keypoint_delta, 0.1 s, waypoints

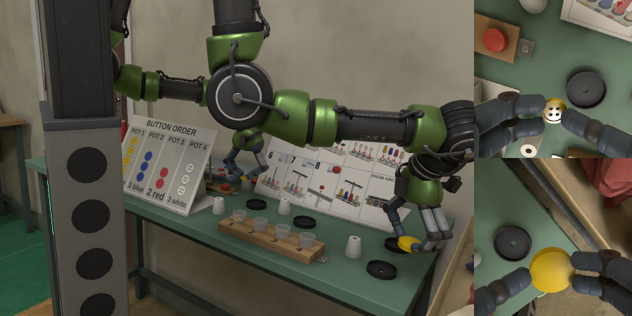R 331 336 638, 2 100 -4, 30 -4 -95, 33, tips 0 -27 129, 12 23 130, -12 23 130. L 32 353 1041, -7 100 4, 90 8 -43, 12, tips 0 15 129, 12 -14 131, -12 -14 130. Base. Camera 429, 1 27 96, 100 -3 0

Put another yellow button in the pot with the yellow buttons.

R500500501504499485495500514t500504499i500496499m500496498 L483528345496499499522502495t500495498i500504498m500503499 B500500500
